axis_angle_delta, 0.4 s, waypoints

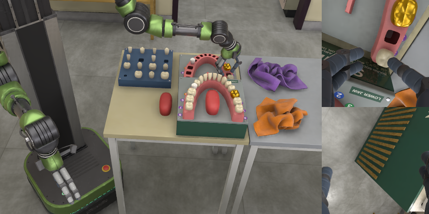R 617 -220 162, 53 0 -85, 85 0 53, 126, tips 0 -75 146, 12 74 147, -12 74 147. L 457 677 94, -1 0 -100, 38 92 0, 35, tips 0 27 145, 12 -25 146, -12 -26 146. Base. Camera 1276 -369 1153, -55 44 -71, 62 79 1

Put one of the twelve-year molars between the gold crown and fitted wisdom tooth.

right position: 0.0 0.0 0.0; rotation: 0.98 -0.19 0.06 0.1
left position: -12.3 -9.3 1.1; rotation: 0.03 0.19 0.98 30.9; gripper: 4.0; thumb: 0.0 0.2 0.0; index: 0.0 -0.3 0.0; middle: 0.0 -0.2 0.0
base: 0.0 0.0 0.0
